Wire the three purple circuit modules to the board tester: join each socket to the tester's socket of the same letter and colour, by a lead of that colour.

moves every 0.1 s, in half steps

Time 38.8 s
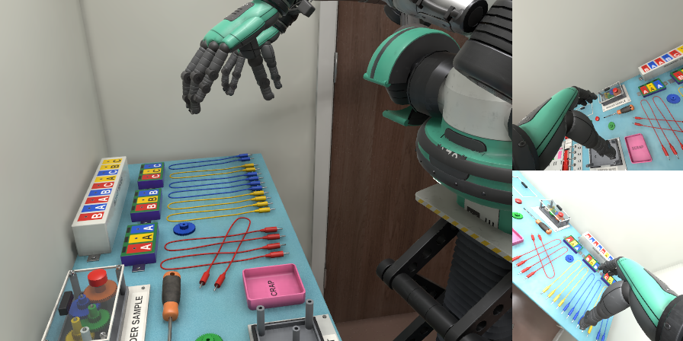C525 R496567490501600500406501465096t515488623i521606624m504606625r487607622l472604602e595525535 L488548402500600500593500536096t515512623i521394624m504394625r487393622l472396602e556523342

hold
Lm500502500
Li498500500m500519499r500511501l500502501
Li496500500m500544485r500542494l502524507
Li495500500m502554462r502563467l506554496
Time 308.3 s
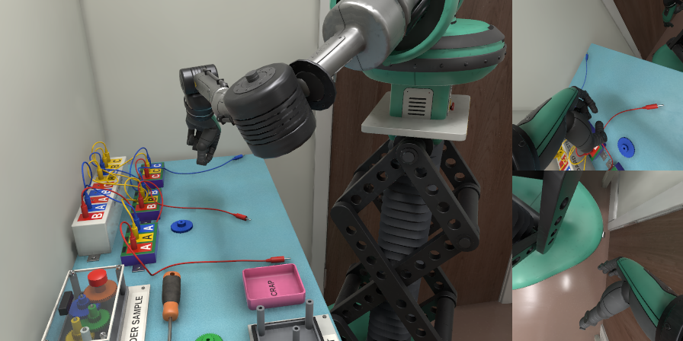C525 R614724531564573476436568535096t515488623i521606624m504606625r487607622l472604602e611589542 L468606470482597483483479404008t518470607i518437607m507457574r490460566l479461559e502546379

L556544466495526448500
L552554469495526448500
L542562475497524450500
L531566480497522454500
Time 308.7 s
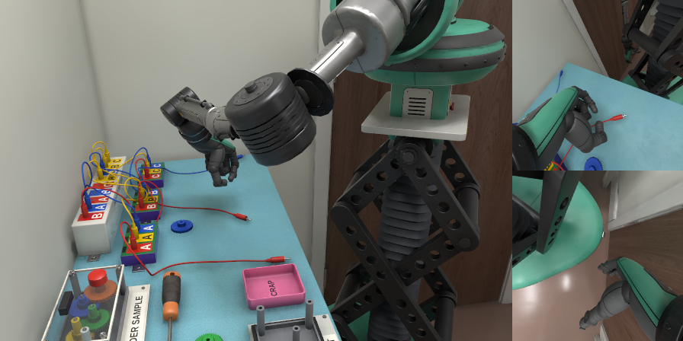C525 R614724531564573476436568535096t515488623i521606624m504606625r487607622l472604602e611589542 L480617463515597480459488410008t518470607i518437607m507457574r490460566l479461559e502551382

L521564487497520460500
L510554495496516468500
L506542498498512476500
L502532498499508486500
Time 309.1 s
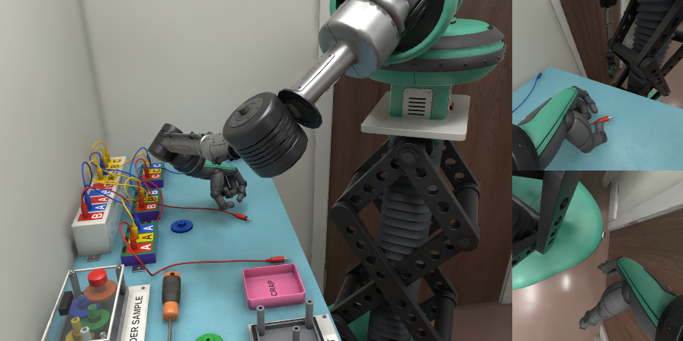C525 R614724531564573476436568535096t515488623i521606624m504606625r487607622l472604602e611589542 L484627461534591476447498415008t518470607i518437607m507457574r490460566l479461559e500560393

L502522498
hold
L500502500500500500500
hold
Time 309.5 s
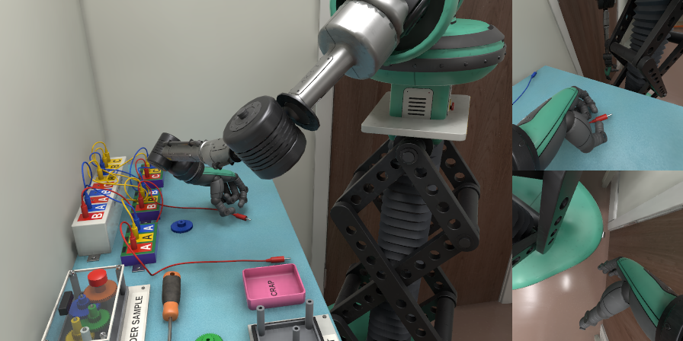C525 R614724531564573476436568535096t515488623i521606624m504606625r487607622l472604602e611589542 L484631461538589475445500416008t518470607i518437607m507457574r490460566l479461559e500562395

hold
hold
hold
L502506502
L504516506
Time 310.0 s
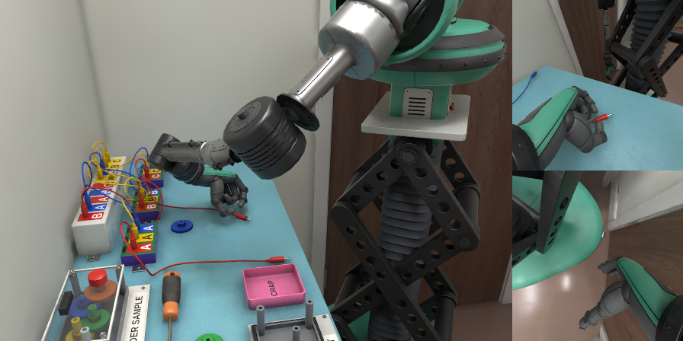C525 R614724531564573476436568535096t515488623i521606624m504606625r487607622l472604602e611589542 L484632461538589475445500416008t518470607i518437607m507457574r490460566l479461559e500562395

L505524508
L506524506
L504520504
L502516502
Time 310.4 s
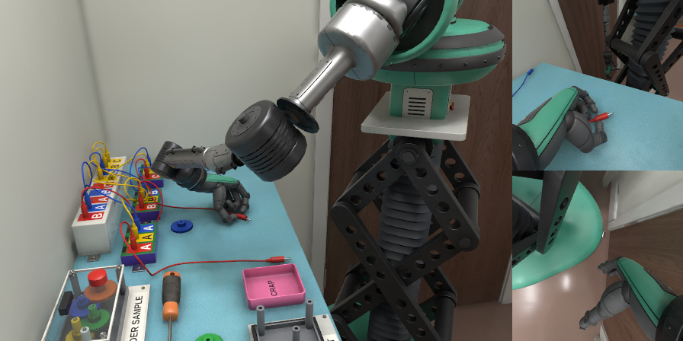C525 R614724531564573476436568535096t515488623i521606624m504606625r487607622l472604602e611589542 L485637462538589475445500416008t518470607i518437607m507457574r490460566l479461559e501564398

hold
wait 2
Lt499498500i500502500
Lt499496500i500504500
Li500504500
